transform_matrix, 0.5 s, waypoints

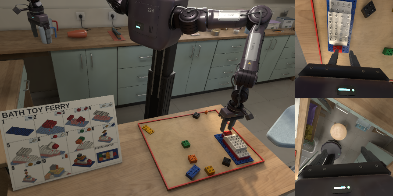R 511 -368 362, 0 0 -100, 0 -100 0, 110. L 170 575 88, 0 0 -100, 82 -57 0, 34. Base. Camera 1053 685 779, -68 -46 -57, -60 79 8
right matrix: 1.000 0.000 -0.001 0.511 0.000 -1.000 0.001 -0.368 -0.001 -0.001 -1.000 0.362; gripper: 0.110
left matrix: 0.570 0.822 0.002 0.170 0.822 -0.570 -0.002 0.575 -0.001 0.003 -1.000 0.088; gripper: 0.034
base: 0.000 0.000 0.000

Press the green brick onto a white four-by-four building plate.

right matrix: 1.000 0.000 -0.001 0.513 0.000 -1.000 0.002 -0.369 -0.001 -0.002 -1.000 0.362
left matrix: 0.551 0.834 -0.003 0.306 0.834 -0.551 -0.004 0.475 -0.005 0.000 -1.000 0.062; gripper: 0.030
